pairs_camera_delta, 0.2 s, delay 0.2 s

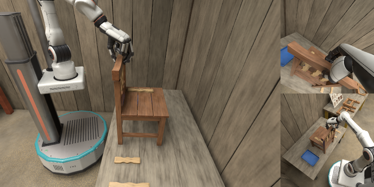R -106 -181 783, -3 84 53, 100 3 1, 26, tips 21 42 176, 34 88 178, 9 89 178, -14 61 80, -32 60 72. Base. Camera 780, 4 -84 -53

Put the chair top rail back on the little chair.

position x=+0 y=+8 z=+5 grip=-15 thumb thumb_x=+3 thumb_y=+31 thumb_z=-10 index index_x=-3 index_y=-17 index_z=-5 middle middle_x=-1 middle_y=-15 middle_z=-6 ring ring_x=+0 ring_y=+0 ring_z=+0 little little_x=+1 little_y=+0 little_z=+0 | base forward=+0 left=+0 turn_left=+0.0
